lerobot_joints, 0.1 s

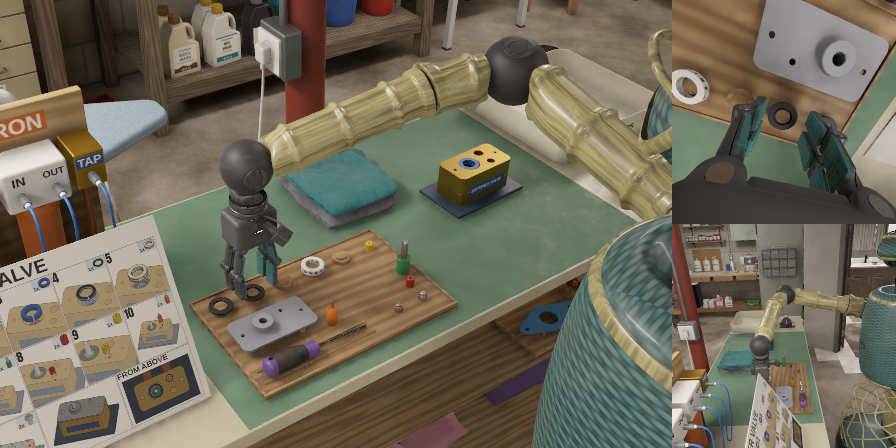R joints 103 9 75 88 104 78 -102, 726 181 56, 0 0 -100, 3 100 0, 52. Torso joints 521. Base. Camera -243 816 1043, 61 -52 -60, -63 -77 3
{"j1.pos": 103.4, "j2.pos": 8.9, "j3.pos": 74.9, "j4.pos": 88.2, "j5.pos": 104.0, "j6.pos": 77.8, "j7.pos": -102.4, "grip.pos": 46, "t1.pos": 521.3, "forward.pos": 0.0, "left.pos": 0.0, "turn_left.pos": 0.0}

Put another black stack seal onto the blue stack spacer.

{"j1.pos": 102.9, "j2.pos": 8.9, "j3.pos": 74.5, "j4.pos": 88.2, "j5.pos": 103.5, "j6.pos": 77.3, "j7.pos": -102.4, "grip.pos": 46, "t1.pos": 521.2, "forward.pos": -0.1, "left.pos": 0.0, "turn_left.pos": 0.0}
